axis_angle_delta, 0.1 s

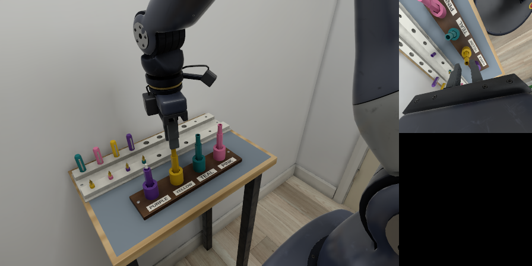R 466 47 119, 0 0 -100, -96 28 0, 23. Base. Camera 81 258 434, 66 -49 -57, -61 -79 -3

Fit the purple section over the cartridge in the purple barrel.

position: 2.4 -1.4 1.2; rotation: 0.01 0.00 1.00 24.8
base: 0.0 0.0 0.0
